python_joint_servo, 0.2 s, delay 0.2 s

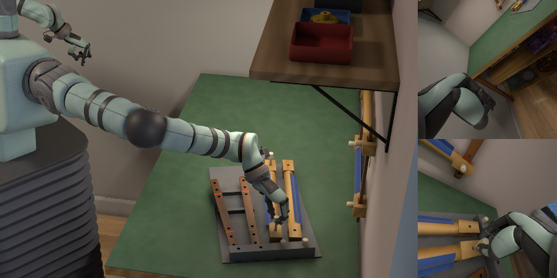R joints 16 93 -38 83 74 -73 124, 370 -695 77, 3 -4 -100, 5 -100 4, 7, tips 13 30 104, 20 48 105, 5 51 104. L joints 54 102 -65 133 83 -37 32, 392 290 157, 0 0 -100, -83 56 0, 0, tips 18 -37 68, 15 -39 104, 5 -37 63. Torso joints 260. Base. Camera -552 -1535 1084, 54 65 -53, 76 -64 -1
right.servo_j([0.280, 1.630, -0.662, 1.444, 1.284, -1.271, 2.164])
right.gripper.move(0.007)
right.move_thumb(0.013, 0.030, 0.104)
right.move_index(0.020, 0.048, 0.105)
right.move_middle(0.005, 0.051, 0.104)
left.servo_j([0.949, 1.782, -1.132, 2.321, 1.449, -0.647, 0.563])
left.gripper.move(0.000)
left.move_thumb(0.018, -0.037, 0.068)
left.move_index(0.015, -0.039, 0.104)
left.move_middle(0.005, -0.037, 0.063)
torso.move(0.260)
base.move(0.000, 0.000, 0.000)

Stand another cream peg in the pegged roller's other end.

right.servo_j([0.281, 1.623, -0.664, 1.438, 1.281, -1.268, 2.160])
right.gripper.move(0.006)
right.move_thumb(0.013, 0.029, 0.104)
right.move_index(0.020, 0.049, 0.105)
right.move_middle(0.005, 0.052, 0.105)
left.servo_j([0.950, 1.780, -1.131, 2.321, 1.449, -0.651, 0.566])
left.move_thumb(0.018, -0.038, 0.068)
left.move_index(0.014, -0.041, 0.105)
left.move_middle(0.005, -0.036, 0.063)
